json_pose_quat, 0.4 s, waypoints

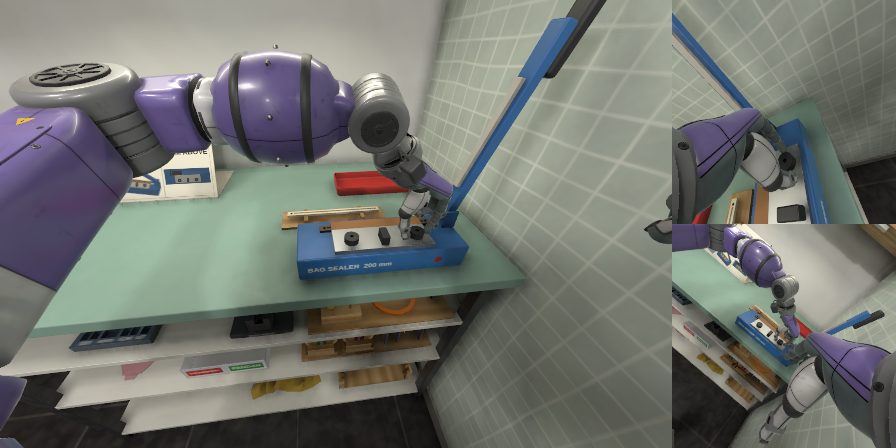R 338 -152 261, 0 0 -100, 80 60 0, 96, tips 15 -12 123, 21 106 124, 4 106 125, -13 107 122. L 561 13 86, 0 1 -100, -69 72 1, 19, tips 15 -23 124, 15 -71 126, 6 -44 74, -10 -40 66. Base. Head 22 37. Camera 214 32 339, 74 30 -61, 37 -93 0
{"right": {"position": [0.338, -0.152, 0.261], "rotation": [0.000, -0.447, -0.894, 0.002], "gripper": 0.096, "thumb": [0.015, -0.012, 0.123], "index": [0.021, 0.106, 0.124], "middle": [0.004, 0.106, 0.125], "ring": [-0.013, 0.107, 0.122]}, "left": {"position": [0.561, 0.013, 0.086], "rotation": [0.002, -0.371, 0.928, 0.006], "gripper": 0.019, "thumb": [0.015, -0.023, 0.124], "index": [0.015, -0.071, 0.126], "middle": [0.006, -0.044, 0.074], "ring": [-0.010, -0.040, 0.066]}, "base": [0.000, 0.000, 0.000], "head": [0.380, 0.651]}

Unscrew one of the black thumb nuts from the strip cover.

{"left": {"position": [0.562, 0.013, 0.086], "rotation": [0.001, -0.036, 0.999, 0.003], "gripper": 0.009, "thumb": [0.015, -0.030, 0.124], "index": [0.015, -0.062, 0.126], "middle": [0.006, -0.043, 0.074], "ring": [-0.010, -0.040, 0.065]}, "head": [0.374, 0.649]}
